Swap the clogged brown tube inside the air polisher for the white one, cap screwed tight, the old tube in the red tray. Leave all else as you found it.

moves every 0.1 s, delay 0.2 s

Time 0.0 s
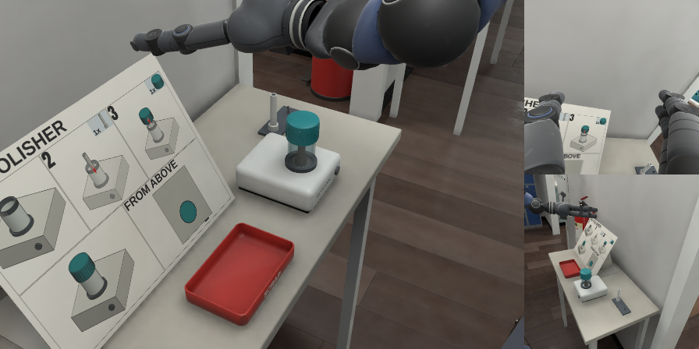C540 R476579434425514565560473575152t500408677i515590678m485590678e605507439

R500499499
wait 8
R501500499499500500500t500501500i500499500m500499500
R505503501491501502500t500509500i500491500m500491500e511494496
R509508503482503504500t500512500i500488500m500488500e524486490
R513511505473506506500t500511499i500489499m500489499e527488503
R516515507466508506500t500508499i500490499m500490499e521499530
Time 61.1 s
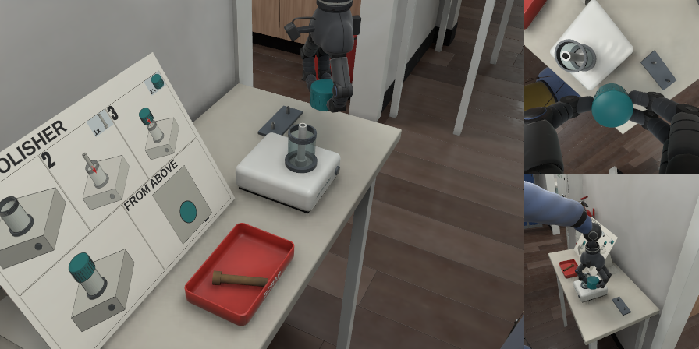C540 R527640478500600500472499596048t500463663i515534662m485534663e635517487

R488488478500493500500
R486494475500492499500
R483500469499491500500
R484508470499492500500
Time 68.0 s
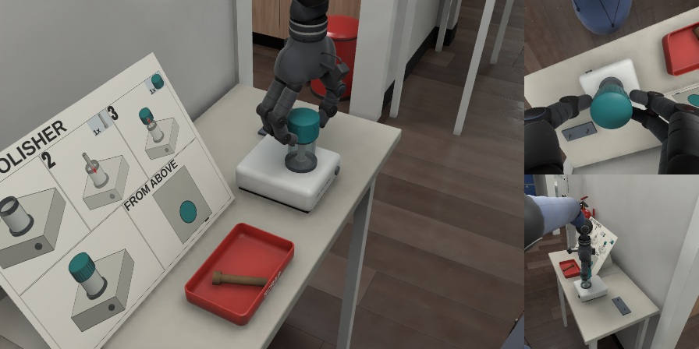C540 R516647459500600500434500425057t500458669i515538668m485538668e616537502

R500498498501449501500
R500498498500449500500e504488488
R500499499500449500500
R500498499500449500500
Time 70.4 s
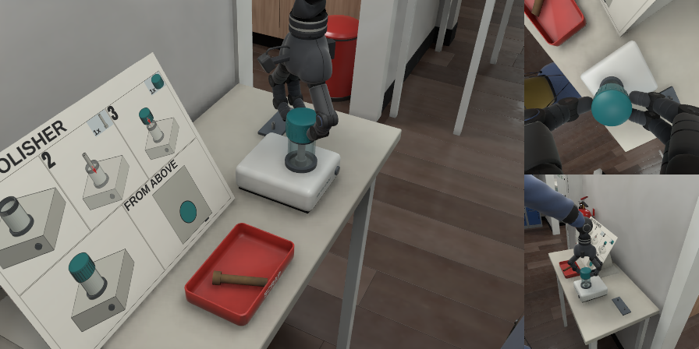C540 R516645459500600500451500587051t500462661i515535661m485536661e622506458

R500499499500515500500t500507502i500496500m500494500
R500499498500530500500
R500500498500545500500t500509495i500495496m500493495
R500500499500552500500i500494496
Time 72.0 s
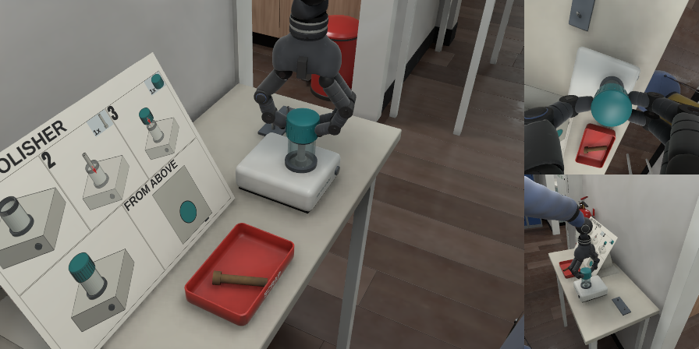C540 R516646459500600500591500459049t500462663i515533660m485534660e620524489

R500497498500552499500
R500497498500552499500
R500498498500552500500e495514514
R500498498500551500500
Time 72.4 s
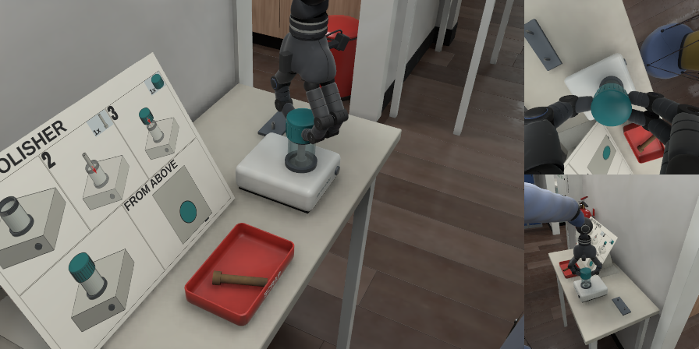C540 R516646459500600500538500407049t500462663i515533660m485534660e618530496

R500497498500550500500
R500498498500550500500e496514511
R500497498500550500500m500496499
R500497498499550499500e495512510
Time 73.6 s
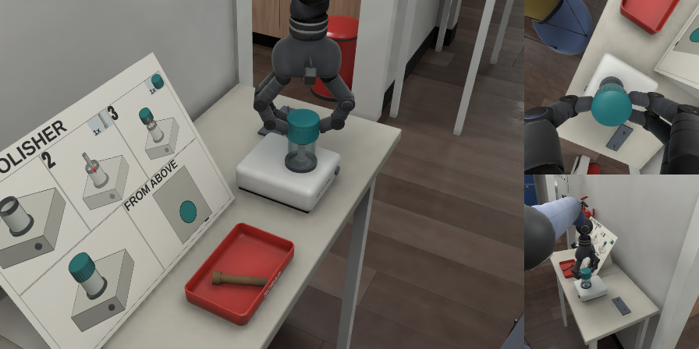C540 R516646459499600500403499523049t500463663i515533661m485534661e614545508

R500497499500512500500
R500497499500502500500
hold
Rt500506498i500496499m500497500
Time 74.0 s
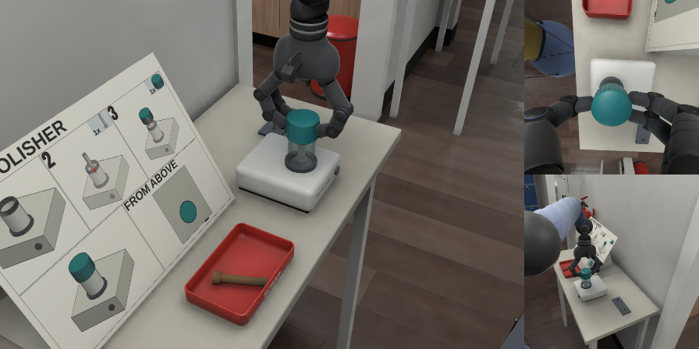C540 R516646459500600500412500548049t500463663i515533661m485534661e613547510

R499498499500497500500t500502499i500499499m500499500e502493495
R500498499500493500500t500499501i500501500m500501501e503489492
R500497499500487500500t500499503i500502501m500502504
R500498499500481500500t500497505i500504503m500502505
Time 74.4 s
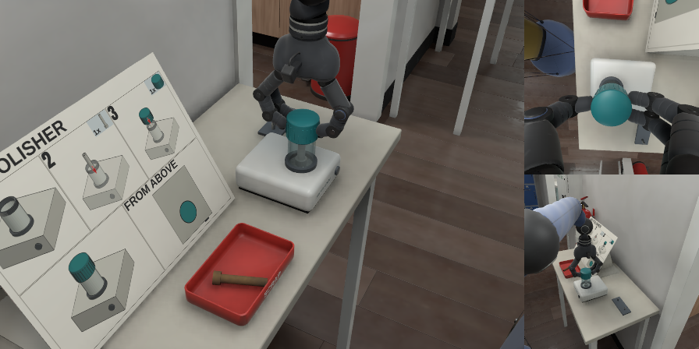C540 R516646459500600500410500545050t500461664i515534661m485534661e614544508

R499499498500468500500t500495507i500504505m500501505e502493495
R500499498501457500500t500496505i500503504m500503504
R500499498501451500500t500498501i500503505
R500499498500450500500t500499499e504490492
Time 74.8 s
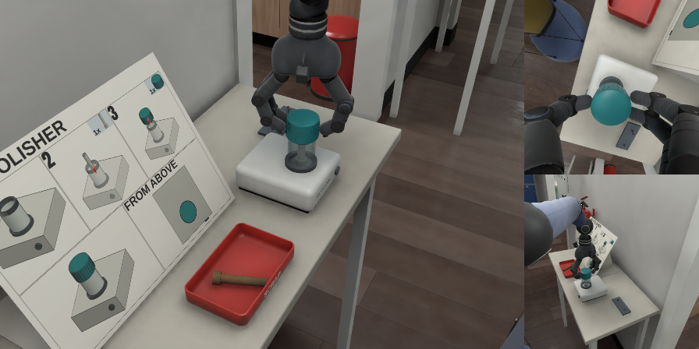C540 R516646460500600500400500503059t500456671i515539665m485537667e615541505

R500499499500450500500t500501497
R500498498500450501500t500502497m500501500
R500499498500450501500e504489491
R500499499501449500500
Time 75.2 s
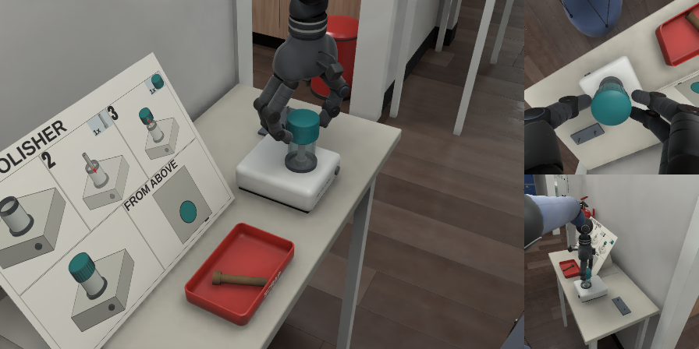C540 R516646459500600500423500436060t500457669i515541668m485539668e616537502

R500499498501448500500t500501499
R500498498500448500500e504488489
R500499499500448500500
R500498498501448501500e504487487
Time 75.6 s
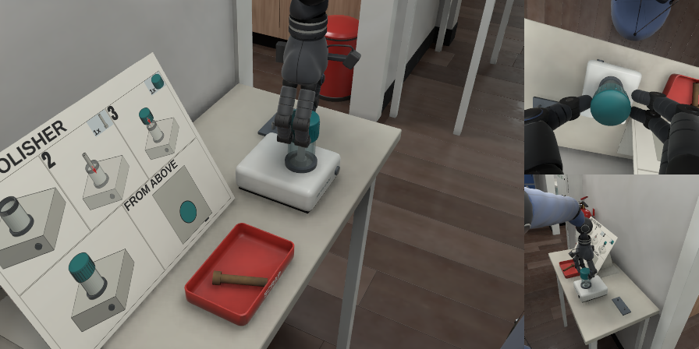C540 R516646459500600500487500401059t500459667i515541668m485540668e618531497

R500499498501448501500
R500498499500448500500e504487486
R500499499500448500500
R500499499500448500500
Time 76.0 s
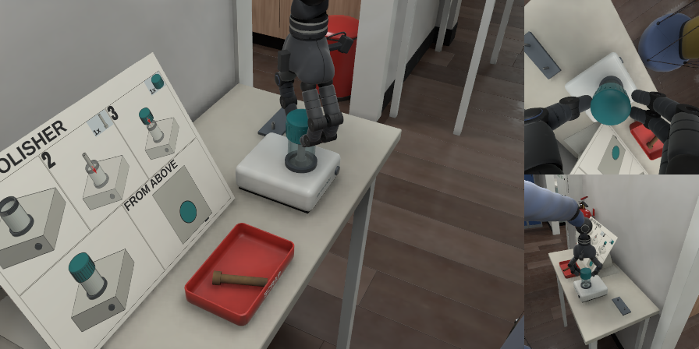C540 R516646459500600500559500419059t500459667i515541668m485540668e619525491

R501499499501448501500e503487485
R500499499501448501500
R500499498500448500500e502487482
R500499499500448500500
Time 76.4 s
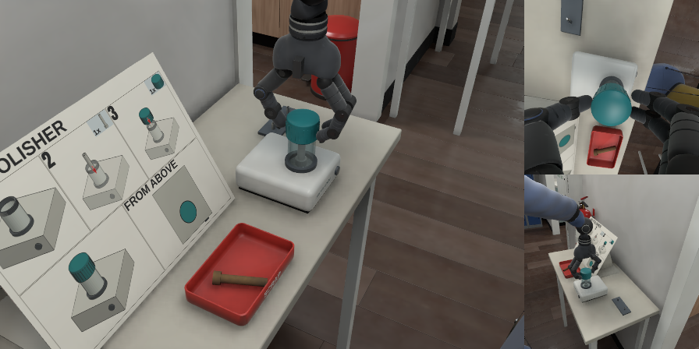C540 R517646459500600500598500482059t500459667i515541668m485540668e621519484

R500499499500448500500
R500499499500448501500e501488482
R499499499500448501500
R500498499501448501500
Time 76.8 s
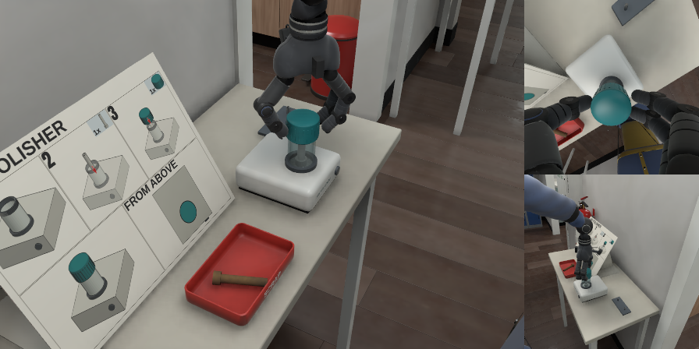C540 R517646460500600500584500554059t500459667i515541668m485540668e621514476

R500499499501448500500
R500498499500448500500e498490478
R499499498500448500500
R499499498500447500500t500504495i500495492m500495492
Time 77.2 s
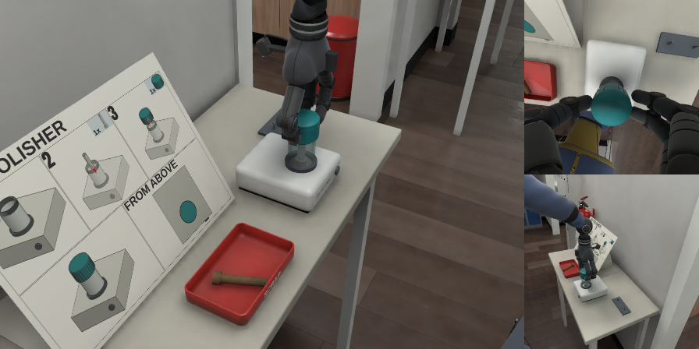C540 R517646460500600500524500597059t500459667i515541668m485540668e621509466

R500499499500446500500t500505493
R500498499500457500500i500495493m500496493
Rt500501501i500500501m500500501
R500499499500501501500t500501505i500498502m500498502e500504509
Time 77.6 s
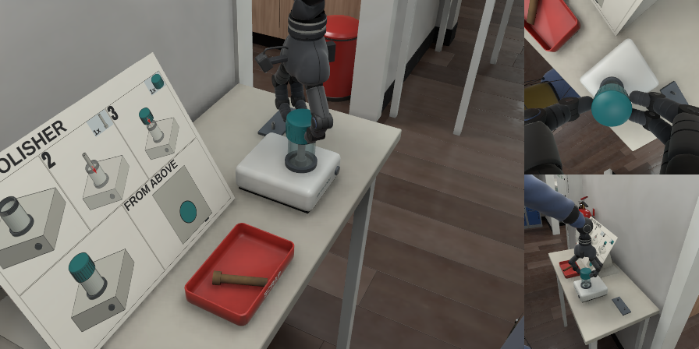C540 R516646459500600500453500588051t500462661i515535661m485535661e621506457

R500499499500511501500t500505504i500496501m500495501e501506514
R500499499500521500500t500507501i500494499m500494499
R500499499500536499500t500508498i500494496m500494496
R500500499500548500500t500509495
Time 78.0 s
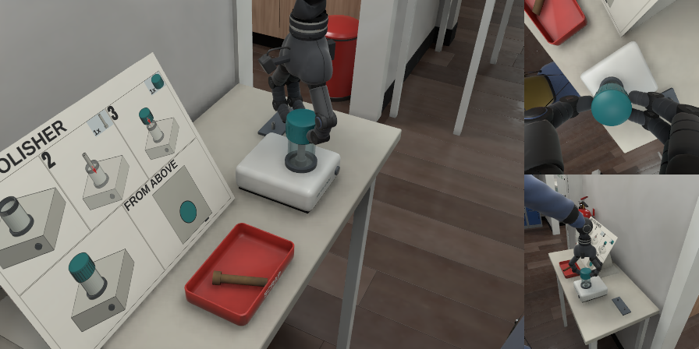C540 R516646460500600500464500593049t500462666i515534663m485534663e622507461

R500500499500553500500m500494496e500511524
R500499499500553500500
R500498498501553500500m500495498
R501498498500553500500
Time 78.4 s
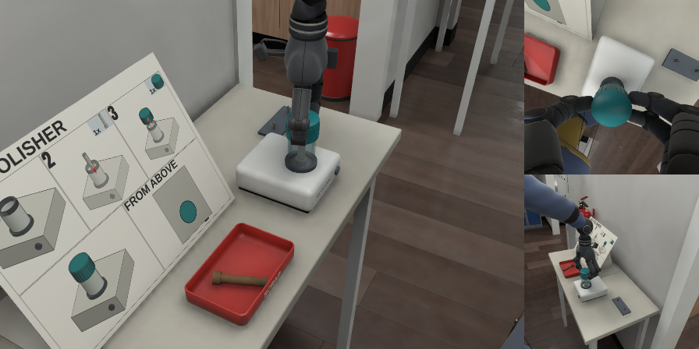C540 R516646460500600500535500594048t500463664i515534661m485533661e622511471

R501497498500552500500e498512519
R501497498500552499500
R500497498500552499500
R500498498500553500500e497514519
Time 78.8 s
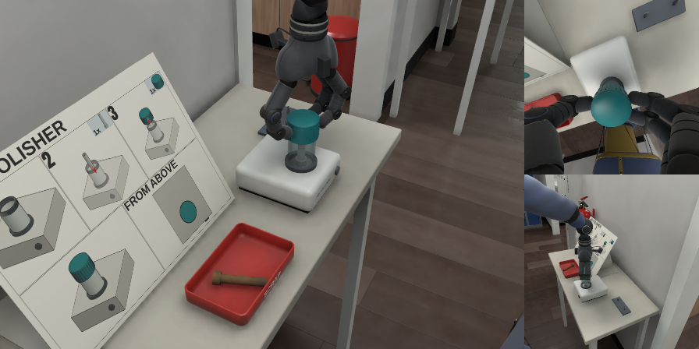C540 R517646460500600500590500544049t500462664i515533661m485533660e621516479

R500497498500553500500
R500497498500552500500e496513517
R500498498500552500500
R500497497500553500500e496513515
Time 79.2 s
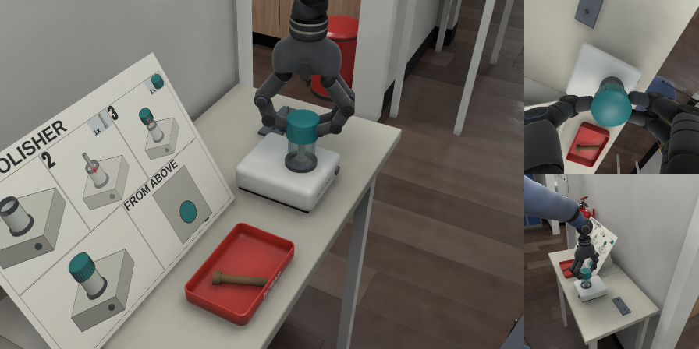C540 R516646460500600500595500470049t500462664i515533661m485533661e620522487

R500498498499553500500
R500497498499552500500e496514514
R500497498500552499500
R500498498500551499500t500509496i500496499m500496498
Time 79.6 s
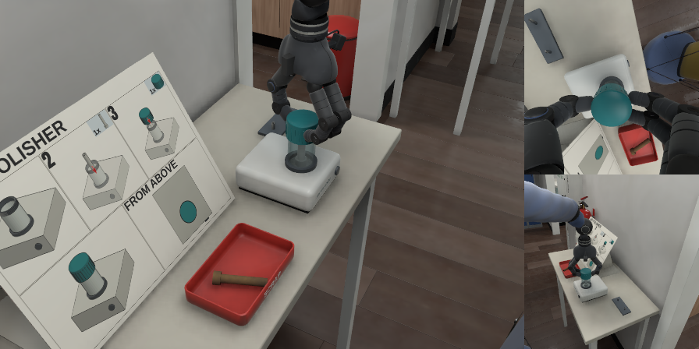C540 R517647460499600500548500412049t500462664i515533661m485533661e619528494

R500498498500550500500e495514513
R500497498500550500500
R499497498500550500500e495513511
R499497498499550500500
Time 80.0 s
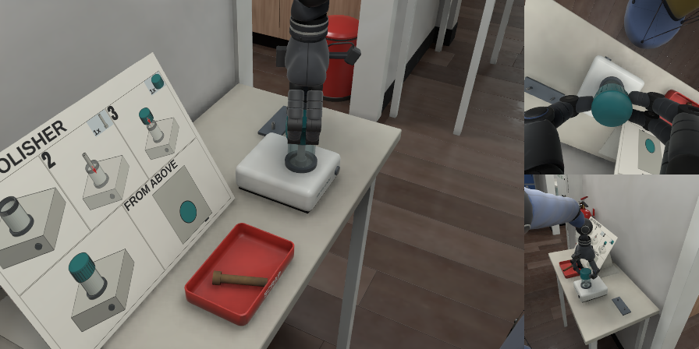C540 R517647459500600501477500403049t500463664i515534661m485534661e617533499

R499497498499550500500e496512510
R499498498500550499500
R499497498500550499500
R499497499500550500500e496513510
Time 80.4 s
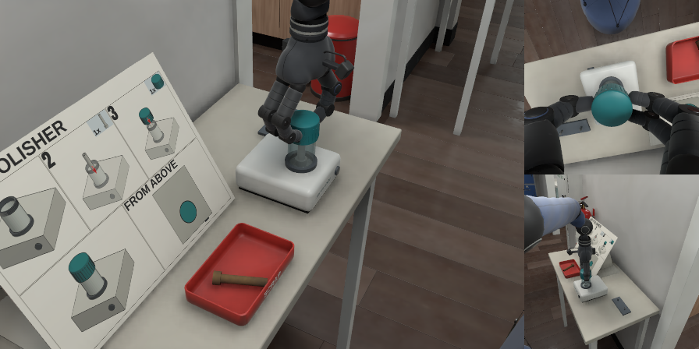C540 R517647459500600500418500443049t500463664i515534661m485534660e615539503

R499497499500550500500
R499497499500551500500e496511507
R499498499500551500500
R500497499500541500500
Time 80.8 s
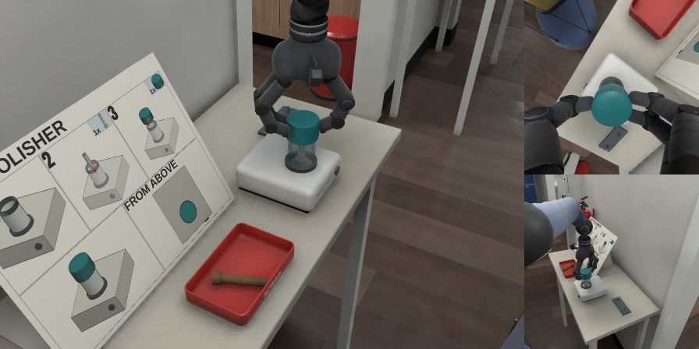C540 R516647459500600500401500512049t500463664i515534661m485534660e614544507

R500497499500522500500
Re500500500
hold
hold
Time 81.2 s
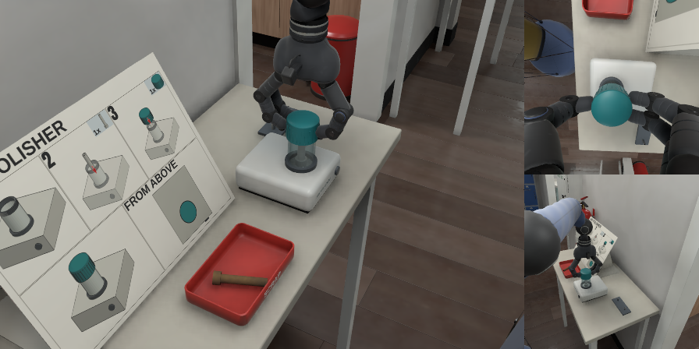C540 R516647459500600501412499548049t500463663i515534661m485534660e613547509

R499497499500496500500t500505497i500498500m500498500e502495497
R499497499500493500500t500501500i500499500m500499500e503490494
R500497499500488500500t500499502i500501502m500502500
R500498499500481500500t500498503i500503504m500503502
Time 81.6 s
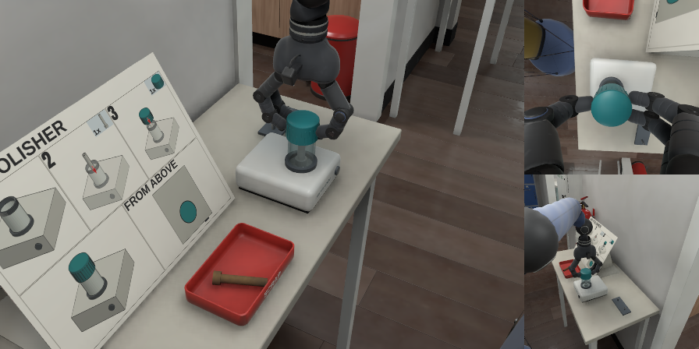C540 R516647459500600501410499544050t500462663i515534662m485534661e614544508

R500499499500468500500t500496506i500502505m500504505e502493494
R500499499500457500500t500492508i500504507m500506509
R500499498500451500500t500495504e503489491
R500499498501450500500t500499500i500503503
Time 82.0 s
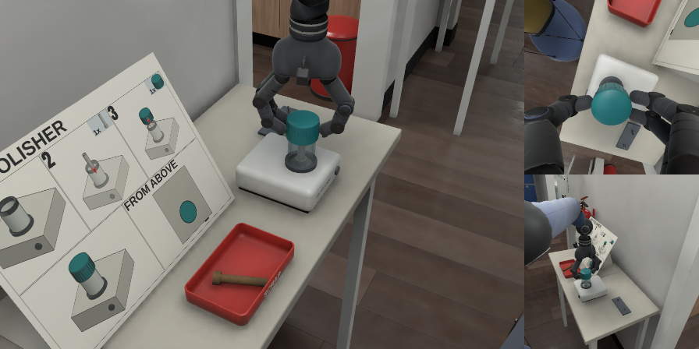C540 R516646460500600500400500503059t500457670i515538667m485539666e615541505

R500499498501450500500
R500499498500450500500t500503497i500501500e503489491
R500499499500450500500
R500498498500449501500e504488489
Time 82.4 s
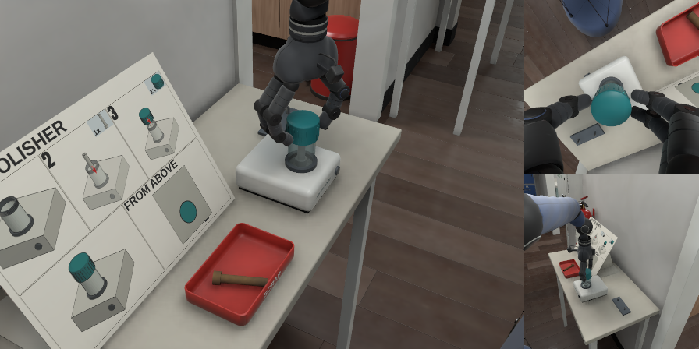C540 R516647459500600500423500436062t500456670i515540670m485541670e616536501

R500499498501448501500
R500498499501448500500e503487487
R500499499501448500500
R500499498500448500500e503487487
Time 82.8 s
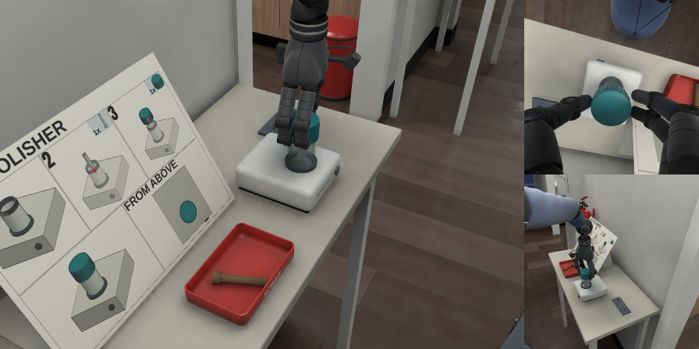C540 R517647459500600500487500401061t500458669i515541670m485541670e618530496

R501499498500448500500
R500498499500448500500
R500499499501448501500e503488485
R500499499500448501500
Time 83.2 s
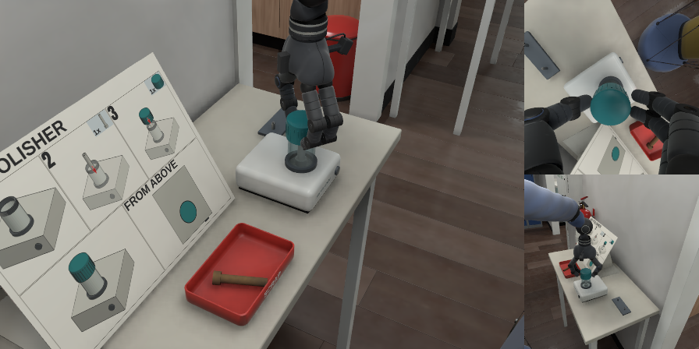C540 R517647459500600500559500419061t500458669i515541670m485541670e619525490

R501499498500448500500e503487483
R500499499500448500500
R499498499501448501500
R500498499500448501500e502488483
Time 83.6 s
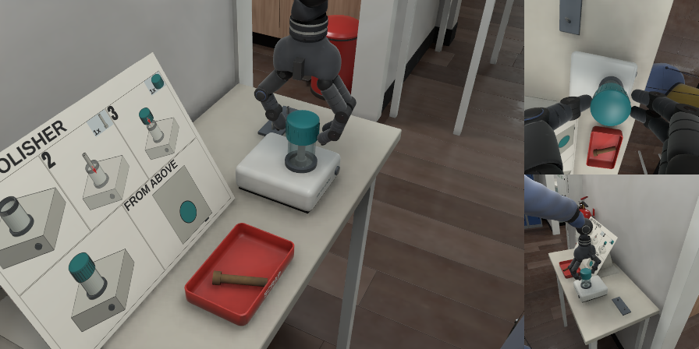C540 R517647459500600500598500482061t500458669i515541670m485541670e620519482

R500499499500448500500t500501499i500499498m500498498
R500499498501448500500t500506493i500490490m500490490
R499499499501448501500t500511490i500488490m500488490e500490481
R500499499500463501500t500510492m500490493
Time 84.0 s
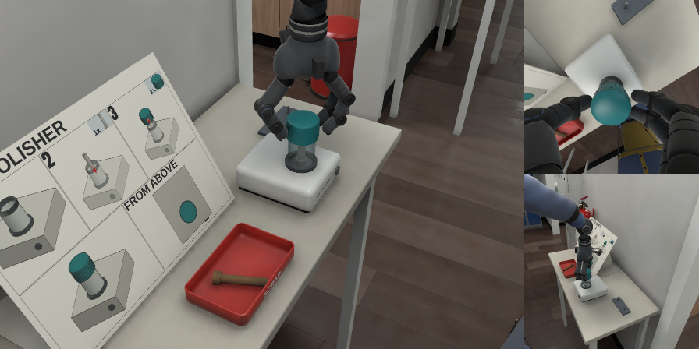C540 R517647459500600500584499554056t500460667i515538667m485538667e621513474

R500498499500486500500t500506501i500502503m500502503e500502503
R500497499500504500500t500508503i500497503m500497503e499509517
R500497499500512500500t500516499i500491500m500491500e499511520
R500498499499523500500t500517496i500488497m500488497
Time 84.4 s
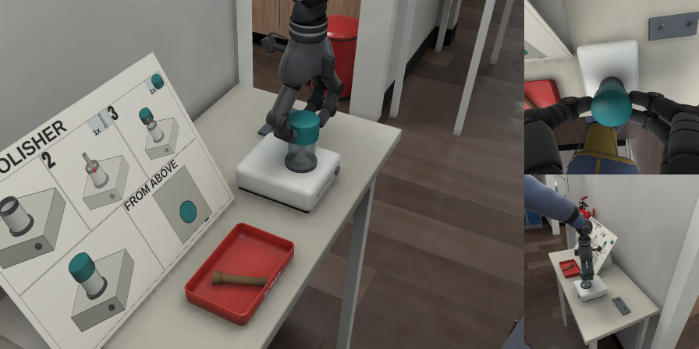C540 R517647459500600501565499576050t500463665i515535664m485534664e621513473

R500499499500537500500t500517493i500487492m500487492
R500499499500547500500t500518490e498513519
R501499499500551500500
R501498499500551500500t500517491i500488494m500488494e497513517
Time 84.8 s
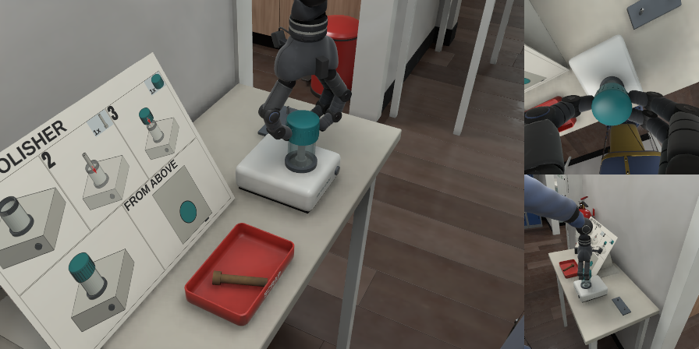C540 R516647459500600500592500539047t500464666i515533663m485533663e621518481

R500497499500551499500m500489495
R500497498500551499500e495513515
R500497498500550499500
R501496498500550500500e497512514
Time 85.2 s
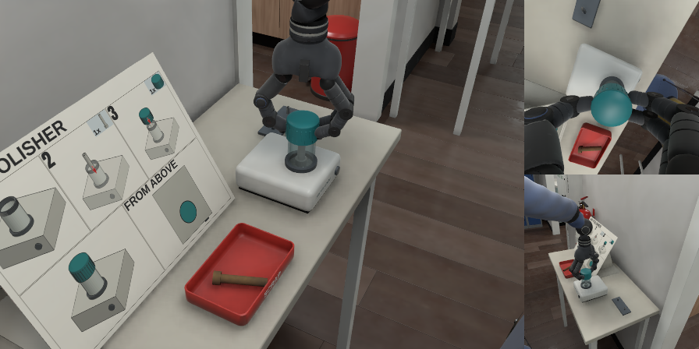C540 R516647459500600500594500467047t500463664i515533662m485532662e620523489

R501496498500550500500e497512514
R501496498500550500500e497513514
R500496498500550500500i500489496e496514514
R500496498500550500500e496513513
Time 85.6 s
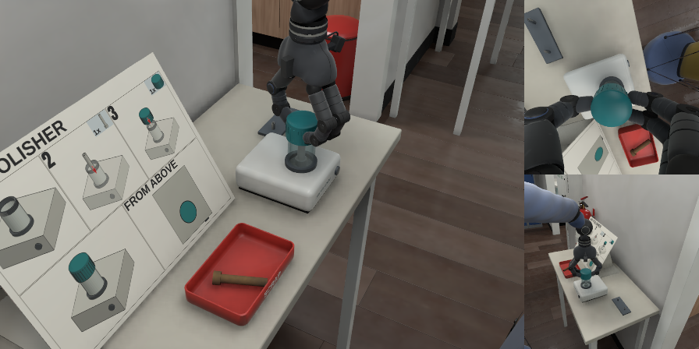C540 R516647459500600500548500413047t500463664i515533662m485532662e618529494

R500496498500550500500e496513512
R500496498500547500500e498506506
R500496498499543500500e499504504
R500496498500540500500e498506505
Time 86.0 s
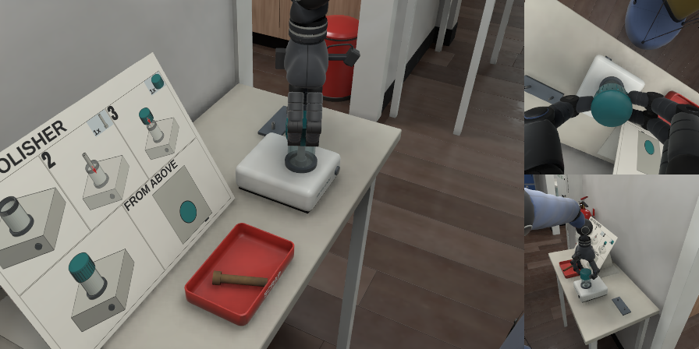C540 R516647460500600500480500402047t500463664i515533662m485533662e617533499

R500498498500540500500e496511508
R498498499500540500500i500491497m500486495
R498498499499540500500
R499499498499531500500e496509507
